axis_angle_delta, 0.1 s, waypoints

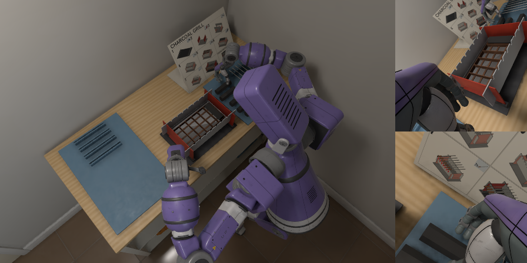R 561 -241 73, -42 0 -91, 91 -1 -42, 41, tips 15 19 124, 24 75 125, 7 75 125, -10 40 66. L 319 292 252, 0 0 -100, -82 57 0, 28, tips 15 -25 125, 23 -68 126, 6 -68 126, -10 -40 66. Base. Camera 18 505 1222, 32 -33 -89, -69 -72 1

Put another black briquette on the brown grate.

right position: 0.0 0.0 -2.9; rotation: -0.37 0.10 0.92 0.2; gripper: 4.1; thumb: 0.0 0.0 0.0; index: 0.0 0.0 0.0; middle: 0.0 0.0 0.0; ring: 0.0 0.0 0.0
left position: 0.1 -0.1 0.0; rotation: -0.57 -0.49 -0.66 0.3; gripper: 2.8; thumb: 0.0 0.1 0.0; index: 0.0 0.0 0.0; middle: 0.0 0.1 0.0; ring: 0.0 0.0 0.0
base: 0.0 0.0 0.0
